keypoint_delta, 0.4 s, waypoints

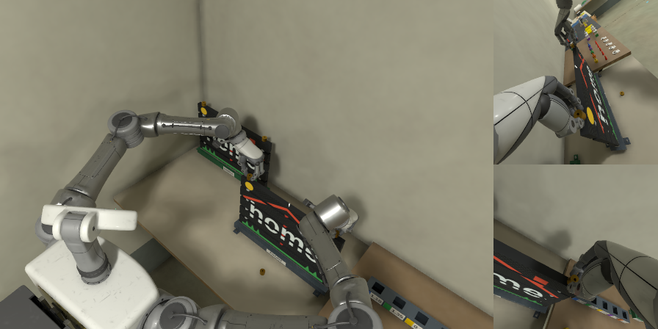R 334 939 704, 0 100 0, 74 0 67, 12, tips 16 36 135, 22 65 135, 5 63 135, -11 46 60. L 53 938 961, 0 100 1, -89 0 45, 11, tips 16 -36 134, 27 -65 135, 8 -62 136, -11 -46 60. Base. Camera 1270, 3 68 74, 100 -4 0

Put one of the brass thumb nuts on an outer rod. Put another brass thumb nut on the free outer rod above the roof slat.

R500501499505500524498500475t496535484i499477490m500487493r500499501 L500501500518499500481499492t500501500i500500500m500500500r500500500 B500500500
